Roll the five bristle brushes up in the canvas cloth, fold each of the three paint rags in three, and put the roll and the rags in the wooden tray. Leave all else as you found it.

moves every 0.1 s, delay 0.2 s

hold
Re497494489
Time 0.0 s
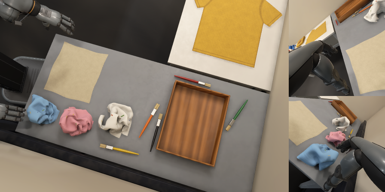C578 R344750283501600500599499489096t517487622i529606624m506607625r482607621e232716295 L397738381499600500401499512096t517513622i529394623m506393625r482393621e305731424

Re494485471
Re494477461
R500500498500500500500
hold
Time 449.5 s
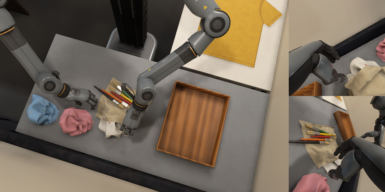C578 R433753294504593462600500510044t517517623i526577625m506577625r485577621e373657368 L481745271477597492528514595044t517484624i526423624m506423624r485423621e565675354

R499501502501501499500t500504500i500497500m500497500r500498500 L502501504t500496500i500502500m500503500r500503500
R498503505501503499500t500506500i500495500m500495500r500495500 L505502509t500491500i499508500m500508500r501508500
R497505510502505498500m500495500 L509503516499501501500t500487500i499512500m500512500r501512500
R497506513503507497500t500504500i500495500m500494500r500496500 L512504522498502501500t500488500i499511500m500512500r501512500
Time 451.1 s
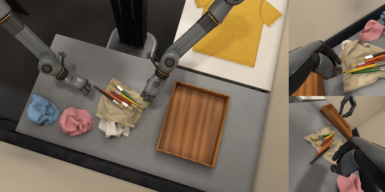C578 R427766317511597480591483464008t517532624i524558625m506555625r486561621e355669387 L503754308473595488538522590008t517464623i525440624m506440625r486439621e584674390

R495509517505509496500t500505500r500496500 L516507528498503501500
R496508515504508497500t500505500r500496500 L514506524499502501500
R497506510502506498500t500505500r500496500 L510505517499501501500
R498504506501504498500t501506498i500496498m500498499r500497500 L507504510
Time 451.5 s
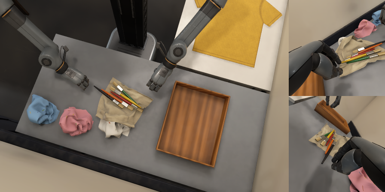C578 R425770324514598485584480449000t517537624i524552625m506551625r487557621e351675397 L510757321471595487541524588010t517466624i525440624m506440625r486439621e584676409

R499502503501502499500t502515494i499490496m500496498r500498500 L504502504500501500500
R500501501t502515494
Rt501507497i500495498m500498499
Rt501501499i500498499m500500501
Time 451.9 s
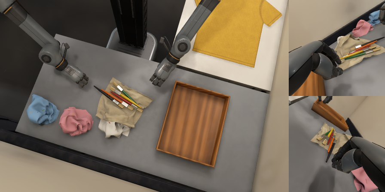C578 R424772328517598487579479442000t517541623i524551624m506550624r487552621e350678402 L515759327470594486543526587010t517466624i525440624m506440625r486439621e583677418

Rm500500501
R501503500502500502500m500499500
R503507500504500504500t500502499
R506511498506500507500m500500499 L500500500
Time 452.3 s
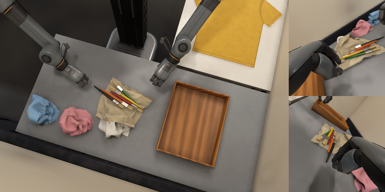C578 R424772328517598488579479442000t517540623i524551624m506550625r487552621e350678401 L515759327470594486543526587010t517466624i525440624m506440625r486439621e583677417

R508515498507500510500
R507516498508500512500
R506515499508500511500
R505512499506500508500
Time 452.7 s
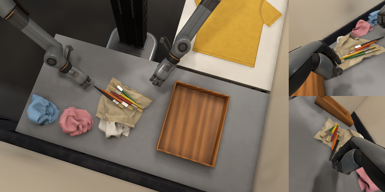C578 R425776328509599494580490441000t516540623i524551624m506550624r487552621e354674391 L515759327470594486543526587010t517466624i525440624m506440625r486439621e583677417

R503510499503500505500
R502508499
R501507500501500501500
R500505500t501503500
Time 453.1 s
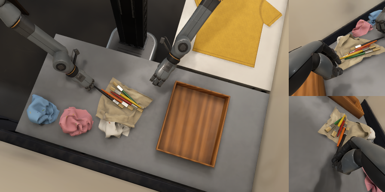C578 R427783328494600505580508441000t516540623i524551624m506550624r487552621e363670380 L515759327470594486543526587010t517466624i525440624m506440625r486439621e583677417

R501503500
hold
R500500500
Rt501503499
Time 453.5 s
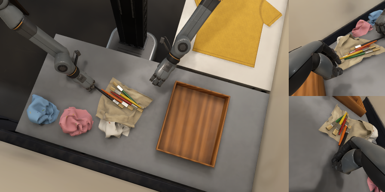C578 R427785328493600506580509441000t516540623i524551624m506550624r487552621e364671379 L515759327470594486543526587010t517466624i525440624m506440625r486439621e583677417

hold
hold
R501501500
hold
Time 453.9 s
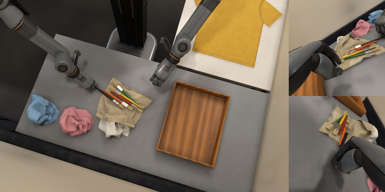C578 R427785328493600505580509441000t517540623i524552624m506551624r487552621e364671379 L515759327470594486543526587010t517466624i525440624m506440625r486439621e583677417

R501501499
R501501499
hold
hold
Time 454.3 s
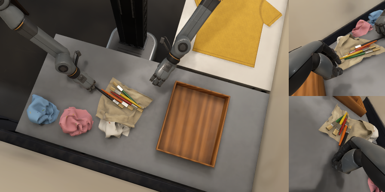C578 R428786328493600505580509441000t517540623i524552624m506551624r487552621e365671379 L515759327470594486543526587010t517466624i525440624m506440625r486439621e583677417

hold
R501500500
R503500499t500502499
R505500497
R506500495
R507500495
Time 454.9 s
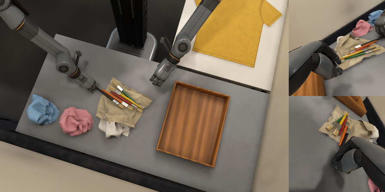C578 R429786327493600505580509441000t517540623i524552624m506551624r487552621e365672378 L515759327470594486543526587010t517466624i525440624m506440625r486439621e583677417

R507500494
R507499494t501503499
R508499494
R507500494
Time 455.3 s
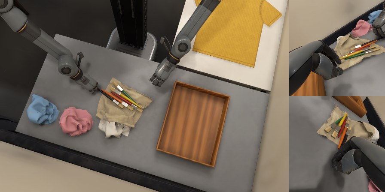C578 R431786325493600506580509441000t516540623i524552624m506551624r487552621e368672376 L515759327470594486543526587010t517466624i525440624m506440625r486439621e583677417

R507500495t501507499i500495499m500498500
R508500495t502516494i499490496m500496498
R508500494t504525489i499485493m500493497
R508500494
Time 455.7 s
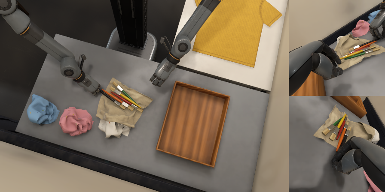C578 R434786323493600506580509441000t516540623i524552624m506551624r487552621e371672374 L515759327470594486543526587010t517466624i525440624m506440625r486439621e583677417

R507499495t504519491i499486494r500496500
R507499495t503514494i499489496m500495498
R506500495t502509496i499492497m500498498r500501500
R505500496t502511496m500497498
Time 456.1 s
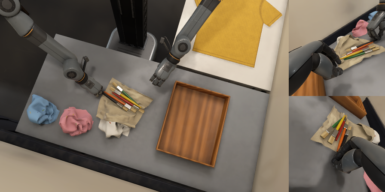C578 R438786320493600506580509441000t516543622i524551624m506550624r487551621e375672372 L515759327470594486543526587010t517466624i525440624m506440625r486439621e583677417

R505500497t503513495
Rt503514495i499492496r500501500
Rt503515495i499489496m500495499r500496500
Rt503516494i499488496m500495498
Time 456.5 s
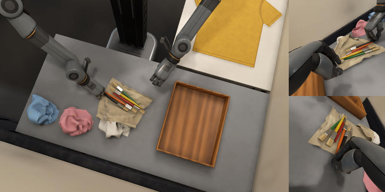C578 R440786319493600506580509441000t516542622i524550625m506550624r487551621e378672370 L515759327470594486543526587010t517466624i525440624m506440625r486439621e583677417

Rt503516493i499487495m500494497
Rt502511496i499493497m500498498r500503500
Rt502509497i500496498m500499499
Rt503510497i500496498 L500500499t500497500i500501500m500502500r500502500
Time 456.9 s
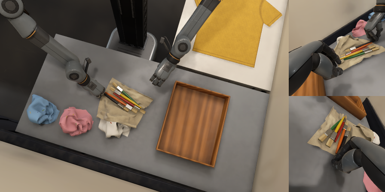C578 R441786319493600506580509441000t515542623i524549624m506549624r487548621e378672370 L515759327470594486543526587010t517466624i525440624m506440625r486439621e583677417

Rt502507498i500498499m500499500r500501500 L499502494501500499500t500495500i500504500m500505500r500505500
Rt502507498 L499504488502500498500t500495500m500505500
Rt502506499 L499508478504500498500t500495500i500504500m500505500r500505500
Rt502505498i500499499m500500499 L499510470505501497500t500495500i500504500m500505500r500505500
